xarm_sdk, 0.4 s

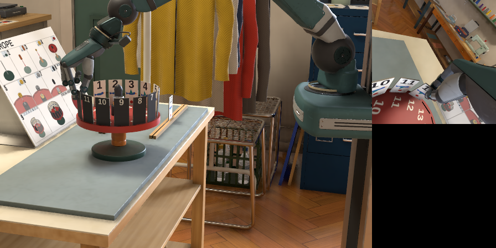R 713 219 172, 2 -1 -100, 95 31 1, 0, tips 16 39 125, 17 52 126, 6 44 68. Camera 363 1689 541, 5 -96 -28, -100 -6 2
arm.set_servo_cartesian([712.6, 219.5, 171.7, 179.2, 0.8, 108.3])
arm.set_gripper_position(0)
arm.move_thumb(15.5, 39.1, 125.2)
arm.move_index(17.2, 52.2, 125.9)
arm.move_middle(6.3, 43.9, 68.1)

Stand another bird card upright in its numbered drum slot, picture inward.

arm.set_servo_cartesian([702.3, 239.4, 169.7, 180.2, -0.6, 108.3])
arm.move_thumb(16.7, 44.7, 123.7)
arm.move_index(17.4, 48.5, 124.8)
arm.move_middle(6.3, 43.9, 68.4)
